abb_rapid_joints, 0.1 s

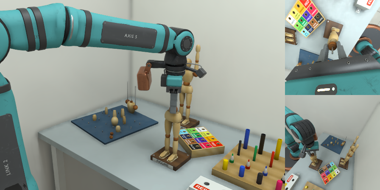R joints 14 -9 110 0 79 -136, 547 -122 204, 0 0 -100, -85 -52 0, 27. Camera -200 -627 577, 71 61 -34, 66 -75 2
MoveAbsJ [14.1,-9.1,109.6,0.0,79.2,-135.8], vmax, fine, tool0;
g_MoveTo 27.1;

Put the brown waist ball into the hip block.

g_MoveTo 37.1;
